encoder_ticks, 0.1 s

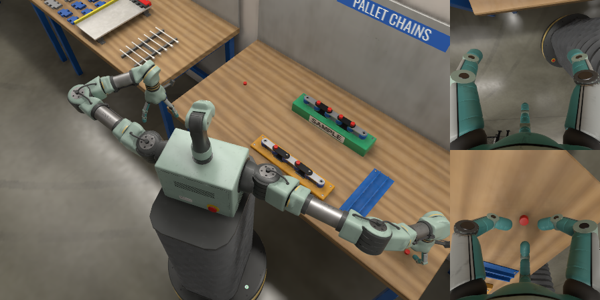R joints 78 107 -106 63 -97 80 -46, 117 -788 857, 0 0 -100, -91 41 0, 46, tips 0 -31 133, 27 15 133, -27 15 133. L joints 104 78 -92 131 -120 119 -76, 331 359 1010, 0 0 -100, 0 -100 0, 142, tips 0 82 147, 71 -41 147, -71 -41 147. Torso joints 358. Base. Camera -574 -346 2294, 51 23 -83, 35 -94 -4
2935,3264,848,2763,950,2962,1520,46,0,-31,133,27,15,133,-27,15,133,3234,2931,1000,3542,678,3408,1180,142,0,82,147,71,-41,147,-71,-41,147,358,0,0,2048

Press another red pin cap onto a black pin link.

2935,3265,848,2764,950,2962,1521,46,0,-32,132,27,15,133,-27,16,132,3234,2931,1000,3542,678,3408,1180,142,0,82,147,71,-41,147,-71,-41,147,358,0,0,2048
